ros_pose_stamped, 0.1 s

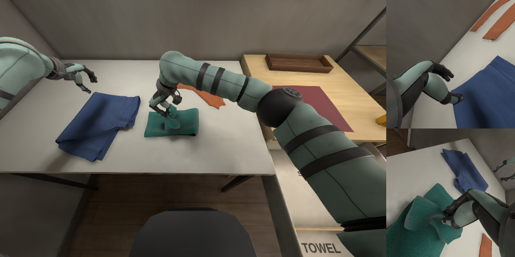R 538 114 831, 1 -20 -98, 1 98 -20, 3, tips 11 24 105, 18 39 104, 4 40 106. L 633 407 893, 9 0 -100, -100 1 -9, 44, tips 13 -11 104, 18 -68 105, 3 -68 105. Base. Head 0 42. Camera 214 2 1233, 54 0 -84, 0 -100 0
right_pose: {position: {x: 0.5377, y: 0.1141, z: 0.8313}, orientation: {x: 0.002, y: 0.995, z: -0.103, w: 0.003}}
right_gripper: {position: 0.0033}
right_thumb: {thumb_x: 0.0110, thumb_y: 0.0235, thumb_z: 0.1047}
right_index: {index_x: 0.0179, index_y: 0.0390, index_z: 0.1044}
right_middle: {middle_x: 0.0035, middle_y: 0.0399, middle_z: 0.1060}
left_pose: {position: {x: 0.6329, y: 0.4066, z: 0.8926}, orientation: {x: -0.704, y: 0.708, z: -0.031, w: 0.031}}
left_gripper: {position: 0.0437}
left_thumb: {thumb_x: 0.0128, thumb_y: -0.0115, thumb_z: 0.1041}
left_index: {index_x: 0.0179, index_y: -0.0678, index_z: 0.1051}
left_middle: {middle_x: 0.0035, middle_y: -0.0679, middle_z: 0.1048}
base: {forward: 0.0000, left: 0.0000, turn_left: 0.000}
head: {pan: -0.001, tilt: 0.732}

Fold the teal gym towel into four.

right_pose: {position: {x: 0.5370, y: 0.1192, z: 0.8176}, orientation: {x: 0.002, y: 0.995, z: -0.102, w: 0.004}}
right_gripper: {position: 0.0000}
right_thumb: {thumb_x: 0.0161, thumb_y: 0.0581, thumb_z: 0.0894}
right_index: {index_x: 0.0144, index_y: 0.0188, index_z: 0.0928}
right_middle: {middle_x: 0.0045, middle_y: 0.0284, middle_z: 0.0987}
left_pose: {position: {x: 0.6330, y: 0.4066, z: 0.8925}, orientation: {x: -0.704, y: 0.708, z: -0.031, w: 0.031}}
left_gripper: {position: 0.0440}
left_thumb: {thumb_x: 0.0130, thumb_y: -0.0111, thumb_z: 0.1038}
left_index: {index_x: 0.0175, index_y: -0.0682, index_z: 0.1053}
left_middle: {middle_x: 0.0034, middle_y: -0.0680, middle_z: 0.1049}
base: {forward: -0.0001, left: 0.0000, turn_left: 0.000}
